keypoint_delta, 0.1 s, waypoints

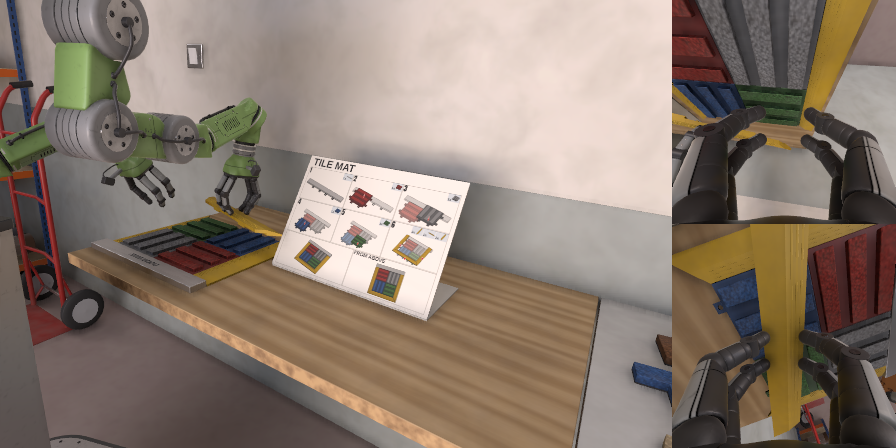R -255 343 1145, -12 99 -8, -77 -14 -62, 31, tips 18 -23 146, 18 24 147, -18 25 147, -18 -25 147. L -462 321 1138, 39 84 38, -81 11 58, 42, tips 18 29 146, 18 -28 147, -18 -29 147, -18 29 147. Base. Camera 1227, 2 31 95, 100 -6 0

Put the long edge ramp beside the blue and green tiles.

R472506577487499493510503510t500512496i500480493m500481494r500522493 L500500500497500503504499498t500500500i500500500m500500500r500500500 B499500500
